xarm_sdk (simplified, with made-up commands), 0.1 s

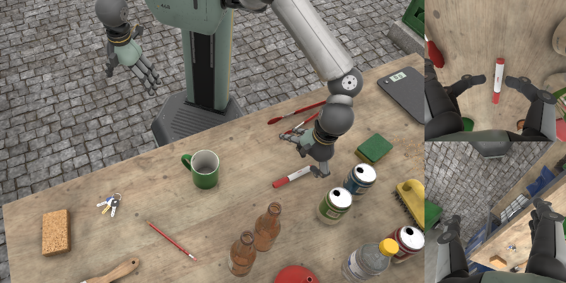R 485 -3 155, 0 0 -100, 0 100 0, 126, tips 0 -75 145, 23 74 147, 0 74 147, -23 74 147. L 511 550 43, -5 -6 -100, 67 74 -8, 31, tips 0 25 129, 23 -102 129, 0 -23 131, -23 -102 129. Camera 1059 465 880, -52 -19 -83, -35 94 0
right.set_servo_cartesian([484.9, -2.7, 155.1, -179.9, -0.1, -179.9])
right.set_gripper_position(850)
right.move_thumb(0.0, -75.3, 145.1)
right.move_index(23.0, 73.6, 146.7)
right.move_middle(0.0, 73.6, 146.7)
right.move_ring(-23.0, 73.6, 146.7)
left.set_servo_cartesian([511.0, 550.3, 43.3, -175.5, 0.0, 137.6])
left.set_gripper_position(208)
left.move_thumb(0.0, 25.5, 128.9)
left.move_index(23.0, -102.1, 129.4)
left.move_middle(0.0, -23.0, 130.7)
left.move_ring(-23.0, -102.1, 129.4)

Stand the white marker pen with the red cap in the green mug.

right.set_servo_cartesian([485.1, -2.6, 155.1, -180.0, -0.1, -180.0])
left.set_servo_cartesian([512.0, 551.2, 34.1, -175.5, 0.0, 137.6])
left.set_gripper_position(205)
left.move_thumb(0.0, 25.0, 128.4)
left.move_index(23.0, -102.0, 129.3)
left.move_middle(0.0, -22.9, 130.4)
left.move_ring(-23.0, -102.0, 129.3)
